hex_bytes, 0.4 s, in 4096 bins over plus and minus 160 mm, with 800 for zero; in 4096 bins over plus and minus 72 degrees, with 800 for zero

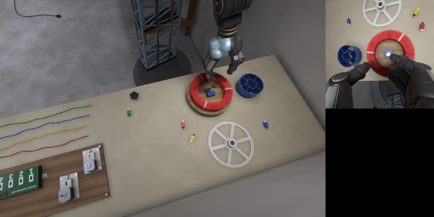R 261 563 383, 21 95 -23, -98 19 -11, 51, tips 0 -39 176, 30 36 178, 0 36 178, -30 36 178. Base. Camera 726, 2 94 35, 100 -2 0

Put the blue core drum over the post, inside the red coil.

80A55C89383A84E63CAAE800800800800800800800800800800800800800800800
